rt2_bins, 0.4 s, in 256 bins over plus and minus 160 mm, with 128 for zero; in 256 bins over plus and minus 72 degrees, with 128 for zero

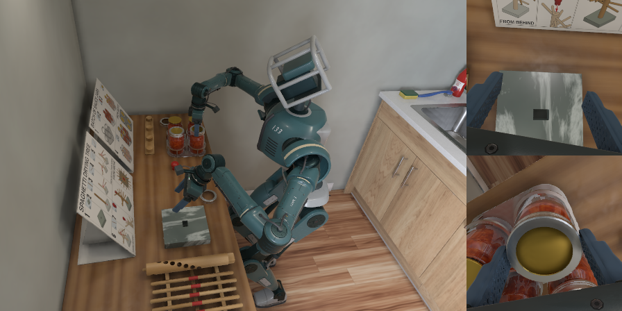R 383 -282 134, 1 0 -100, 20 98 0, 72. L 498 224 186, 55 -7 -83, -11 -99 1, 85. Base. Camera 535 1086 1082, -19 -76 -62, -98 16 10

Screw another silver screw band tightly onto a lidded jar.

0 128 128 128 128 128 44 115 128 128 128 128 128 128 59 128 128 128
